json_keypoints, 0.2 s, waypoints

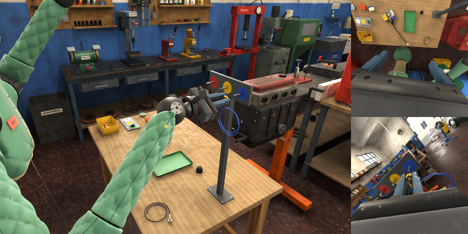R 905 -429 570, 99 17 0, 15 -85 -51, 16. L 728 -41 788, 0 0 -100, 0 -100 0, 110. Camera 489 -1062 865, 32 84 -44, 94 -35 0
{"right": {"points": [787.2, -449.6, 569.7, 902.8, -413.9, 579.2, 908.1, -444.5, 560.8]}, "left": {"points": [728.6, -41.1, 908.2, 728.4, -105.9, 788.1, 728.3, 24.1, 788.3]}}

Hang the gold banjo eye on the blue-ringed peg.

{"right": {"points": [789.7, -449.2, 569.6, 906.5, -420.2, 574.9, 909.5, -437.4, 564.6]}, "left": {"points": [728.9, -41.1, 908.1, 728.7, -106.0, 788.0, 728.6, 24.0, 788.2]}}
